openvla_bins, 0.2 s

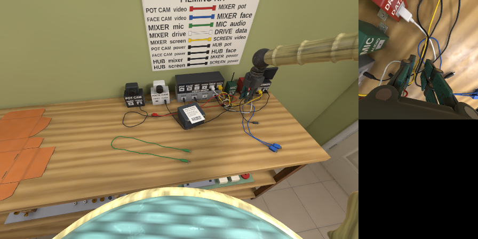R 391 -131 851, 1 67 75, 51 64 -57, 24. Base. Head 3 48. Camera 635, 0 -67 -75

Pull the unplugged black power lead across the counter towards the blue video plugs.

128 128 128 128 128 128 55 128 128 128 128 128
